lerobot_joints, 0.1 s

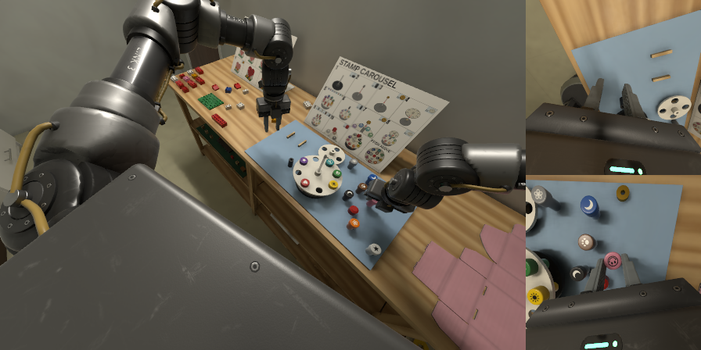R joints 103 15 -124 115 -59 -22 6, 526 -139 71, 37 0 -93, 0 -100 0, 29. L joints 108 31 -121 88 -68 16 10, 580 296 134, 0 0 -100, 70 -71 0, 34. Torso joints 674. Camera 111 38 598, 47 30 -83, 54 -84 0
{"right_j1.pos": 103.2, "right_j2.pos": 15.1, "right_j3.pos": -123.8, "right_j4.pos": 114.6, "right_j5.pos": -59.5, "right_j6.pos": -22.1, "right_j7.pos": 5.8, "right_grip.pos": 26, "left_j1.pos": 108.2, "left_j2.pos": 31.1, "left_j3.pos": -121.5, "left_j4.pos": 88.1, "left_j5.pos": -68.5, "left_j6.pos": 16.3, "left_j7.pos": 10.5, "left_grip.pos": 31, "t1.pos": 674.3}

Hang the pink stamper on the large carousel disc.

{"right_j1.pos": 108.4, "right_j2.pos": 15.0, "right_j3.pos": -120.5, "right_j4.pos": 117.4, "right_j5.pos": -61.5, "right_j6.pos": -17.1, "right_j7.pos": 5.4, "right_grip.pos": 22, "left_j1.pos": 108.2, "left_j2.pos": 31.2, "left_j3.pos": -121.5, "left_j4.pos": 88.1, "left_j5.pos": -68.4, "left_j6.pos": 16.3, "left_j7.pos": 10.4, "left_grip.pos": 31, "t1.pos": 674.3}
